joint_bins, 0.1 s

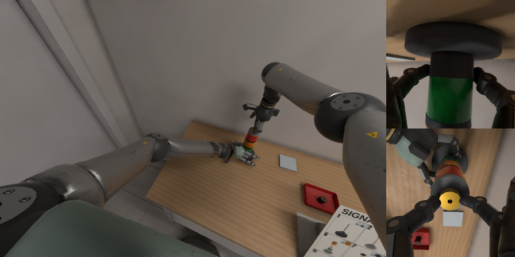R joints 96 -2 -126 32 -74 33 123, 707 -124 234, 1 0 -100, 100 7 1, 23, tips 0 -22 144, 23 84 143, 0 19 146, -23 81 144. L joints 57 6 -102 51 1 -9 -14, 702 -121 43, 60 -58 -55, 70 72 0, 51, tips 0 36 145, 23 -90 140, 0 -33 146, -23 -79 145. Torso joints 912. Base. Camera 133 25 778, 64 21 -74, 31 -95 0

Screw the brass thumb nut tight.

127 124 128 119 124 130 165 17 128 126 129 128 128 128 128 130 129 128 128 128 129 129 128 130 127 127 128 73 128 128 128 128 128 128 128 128 128 128 128 128 126 128 128 128
